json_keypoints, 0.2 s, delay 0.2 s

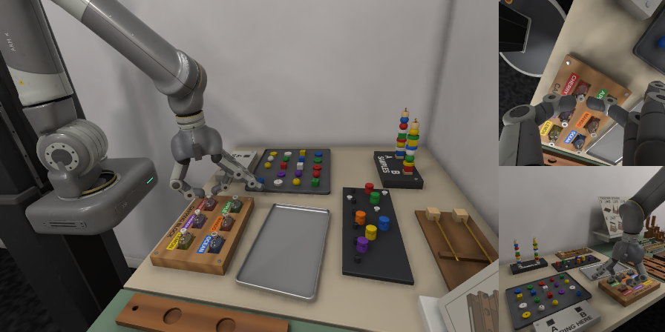R 376 7 60, 3 1 -100, 93 36 3, 15, tips 0 -21 158, 30 115 165, 0 17 160, -30 121 160. Base. Camera 606 -521 391, -20 88 -43, 98 17 -11
{"arm": {"points": [372.9, 4.9, 179.6, 360.0, 0.4, 59.1, 392.3, 12.9, 60.2], "thumb": [0.0, -21.0, 158.0], "index": [30.3, 115.0, 165.3], "middle": [0.0, 17.0, 159.8], "ring": [-30.3, 121.1, 160.3]}, "base": [0.0, 0.0, 0.000]}

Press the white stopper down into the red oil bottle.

{"arm": {"points": [383.5, 10.2, 185.8, 374.6, 6.5, 65.0, 406.0, 18.6, 67.0], "thumb": [0.0, -20.3, 158.3], "index": [30.3, 121.1, 160.4], "middle": [0.0, 17.1, 159.7], "ring": [-30.3, 125.7, 155.8]}, "base": [0.1, 0.0, 0.000]}
